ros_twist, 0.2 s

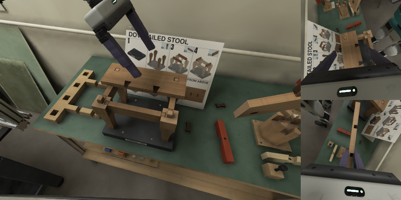R 353 -393 333, 24 19 -95, 95 14 27, 18. L 495 34 308, -11 -53 -84, -96 27 -4, 122. Base. Head 2 52. Camera 146 2 553, 62 2 -79, 3 -100 0

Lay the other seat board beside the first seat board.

right_twist: {linear: {x: 0.026, y: 0.154, z: 0.027}, angular: {x: -0.06, y: -0.13, z: 0.97}}
right_gripper: {position: 0.000}
left_twist: {linear: {x: -0.068, y: -0.006, z: 0.045}, angular: {x: 0.34, y: -0.71, z: -0.72}}
left_gripper: {position: 0.128}
cmd_vel: {linear: {x: 0.000, y: 0.000}, angular: {z: 0.00}}
head: {pan: 0.00, tilt: 0.00}
